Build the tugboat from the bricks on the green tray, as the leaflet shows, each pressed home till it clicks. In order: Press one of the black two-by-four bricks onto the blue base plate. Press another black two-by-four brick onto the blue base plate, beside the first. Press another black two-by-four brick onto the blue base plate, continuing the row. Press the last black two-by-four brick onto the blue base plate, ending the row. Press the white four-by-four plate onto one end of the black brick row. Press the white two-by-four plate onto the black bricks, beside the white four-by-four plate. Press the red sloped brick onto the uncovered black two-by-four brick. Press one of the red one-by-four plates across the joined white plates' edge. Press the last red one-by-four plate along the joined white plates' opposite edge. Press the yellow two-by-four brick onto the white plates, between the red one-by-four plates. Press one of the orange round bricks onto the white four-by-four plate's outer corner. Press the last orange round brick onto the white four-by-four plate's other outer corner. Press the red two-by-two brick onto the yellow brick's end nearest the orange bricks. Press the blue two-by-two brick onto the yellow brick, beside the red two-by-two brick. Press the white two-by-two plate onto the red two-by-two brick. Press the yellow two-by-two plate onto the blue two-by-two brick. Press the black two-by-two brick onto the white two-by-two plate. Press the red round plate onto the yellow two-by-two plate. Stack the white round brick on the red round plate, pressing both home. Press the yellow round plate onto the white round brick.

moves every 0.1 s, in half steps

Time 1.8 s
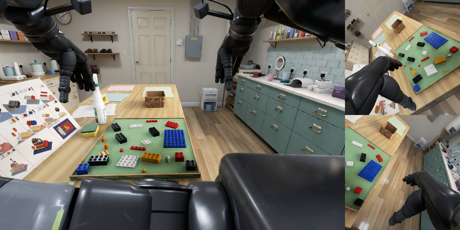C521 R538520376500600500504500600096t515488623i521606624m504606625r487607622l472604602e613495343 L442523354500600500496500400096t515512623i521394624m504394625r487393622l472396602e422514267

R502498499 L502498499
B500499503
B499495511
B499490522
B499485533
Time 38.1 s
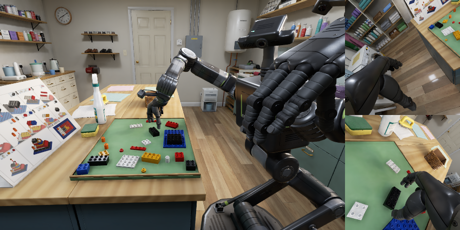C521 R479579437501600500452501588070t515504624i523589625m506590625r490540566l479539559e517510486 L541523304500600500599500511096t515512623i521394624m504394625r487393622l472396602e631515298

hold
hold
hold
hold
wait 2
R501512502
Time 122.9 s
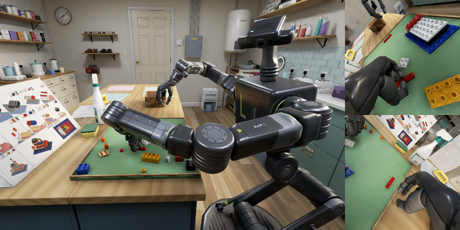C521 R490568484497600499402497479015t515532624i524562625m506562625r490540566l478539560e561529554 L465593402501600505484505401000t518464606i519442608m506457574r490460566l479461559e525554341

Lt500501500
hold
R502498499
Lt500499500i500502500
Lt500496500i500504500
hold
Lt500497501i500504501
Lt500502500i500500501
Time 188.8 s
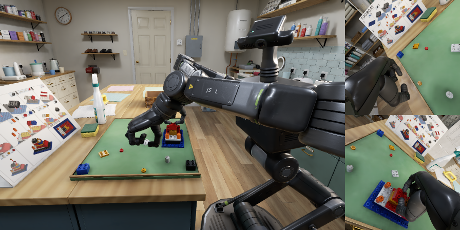C521 R501575421496600501400496500008t517531606i518563608m506545564r490542557l478542552e516516499 L479568364496600501599504486012t517472607i517434608m506456574r490460566l479461560e560520303

R504506505
R507502502
R503502500t500503498
R497502500t500504498i501494498r500500499
R499502498t500503498i501495498m500500499
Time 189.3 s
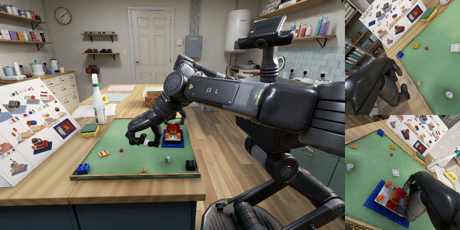C521 R501576422495600500400495500008t517531606i518563608m506545564r490542557l478542552e516517499 L479568364496600501599504486012t517472607i517434608m506456574r490460566l479461560e560520303

R504500499
R503500497t500504498i501494497
R497500497t500505498
R500500500i501493497r500501499
R503502503t500506497i501492496
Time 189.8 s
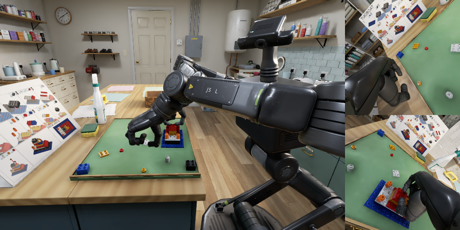C521 R501576421495600500400495500007t517531606i518563608m506545563r490543556l478542551e516517499 L479568364496600501599504486012t517472607i517434608m506456574r490460566l479461560e560520303

R504506505t501507497i502491496l500500499
R504512505
R504516505t501508497i502490496
R503520503t500508497
R503520503
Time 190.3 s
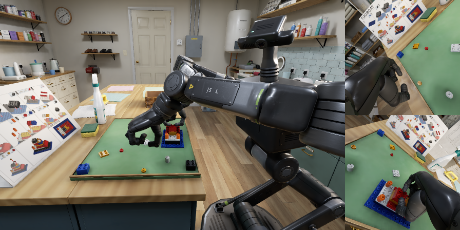C521 R501577421495600500400495500007t517531606i518563608m506545563r490543556l478542551e516518499 L479568364496600501599504486012t517472607i517434608m506456574r490460566l479461560e560520303

R503524503
R503524503
hold
hold
R503516503t501504499i501495499 L488492502500498500500
R503510503t500500501i500499500 L477488503500494500500
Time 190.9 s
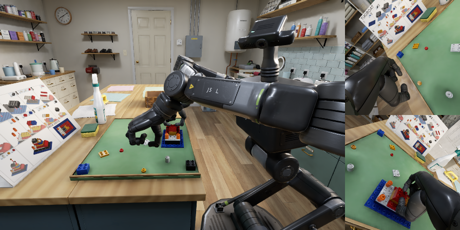C521 R501577421495600499400495500008t517532605i518564607m506545563r490543556l478542551e516518499 L479568364496600501599504487012t517472607i517434608m506456574r490460566l479461560e560520303

R503504503t500499500i500501500 L455494506500490500500
R503500503t500498501 L437502505500488500500
R503498503t500497500i500502500 L415512508498484501500e444496549
R502494506 L400520508498480501500e436498561
R499488511i500502501 L385530509500476503500e423508577
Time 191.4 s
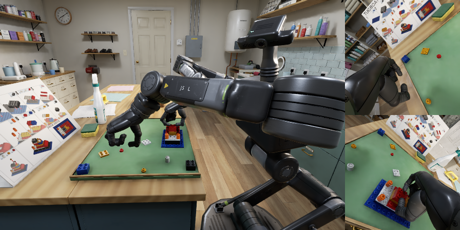C521 R501577421495600500400495500011t517529605i518566607m506545563r490543556l478542551e516517499 L461569365496600500600504498012t517472607i517434608m506456574r490460566l479461560e548519313

R495482522500498500500t500499501m500499504r500499502l500499501 L378538510500474503500
R486478540500496500500m500499506l501497503 L383542509500474503500
R479476559499494498500t500499501m500500506r500498506l501498505 L394540510498478501500
R468474581500492500500i499500500m500500506r500499504l501499503 L413534507500482503500
R464476597500490500500m500500505l501500505 L433530506500486503500
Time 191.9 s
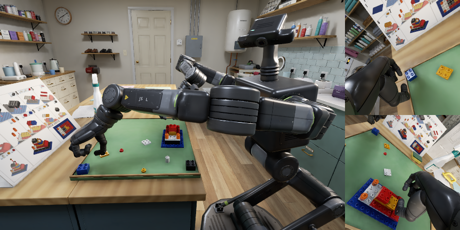C521 R496572432496600500400496496012t518528606i518566607m506544570r490541561l478539555e521517513 L433579366497600499598503518012t517472607i517434608m506456574r490460566l479461560e530527334

R458478613500490500500r500498503l500501503 L456524503500490503500
R453478622500488500500r500498504l500500503 L473518502500494503500
R448480626500488500500 L489508499
R448484626500488500500r500500502l501500501 L499504498
R453488616500488500500r500501501l501500501
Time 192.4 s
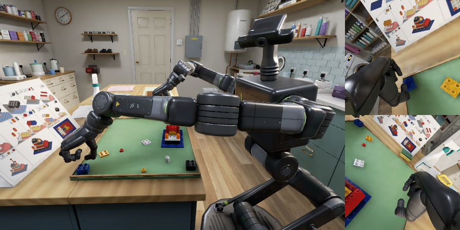C521 R484568462496600499401496486012t518528606i517566607m506544574r490539565l478539559e538527540 L426583366496600499597505522012t517472607i517434608m506456574r490460566l479461560e526532342

R457492605501490502500r500501501
R465496586501492502500
R474498569501494502500m500500501
R481502547500494500500
R489504530
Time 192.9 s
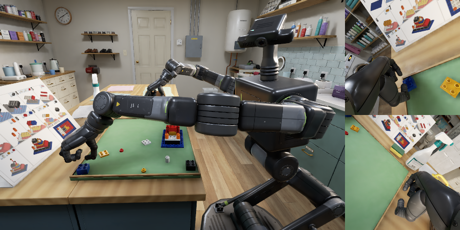C521 R475567483496600499402496479012t518528606i517566607m506543574r490540566l479539560e550533549 L427583366495600499597505522012t517472607i517434608m506456574r490460566l479461560e526532342

R496502511
hold
R502498499
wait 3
R503498497
R503496495 L502498496
